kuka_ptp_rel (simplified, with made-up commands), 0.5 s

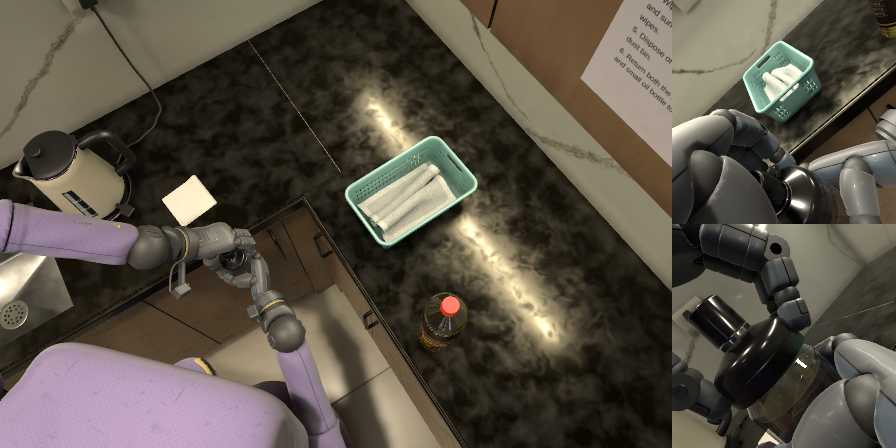R joints 9 5 -30 116 33 -31 64, 451 42 115, 11 99 -6, 99 -11 -1, 17, tips 17 18 105, 26 51 105, 7 51 105. L joints 144 9 -138 118 72 -19 78, 447 10 170, 1 -1 -100, -73 69 -1, 46, tips 18 -8 106, 26 -69 107, 7 -70 107. Torso joints 330. Camera 203 -341 1108, 35 17 -92, 24 -97 -8

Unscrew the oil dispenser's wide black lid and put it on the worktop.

R: GRIP(2.5)
L: PTP_REL {A1 -1.05, A2 -0.05, A3 2.90, A4 1.08, A5 -2.43, A6 -8.17, A7 10.10}
L: GRIP(31.4)
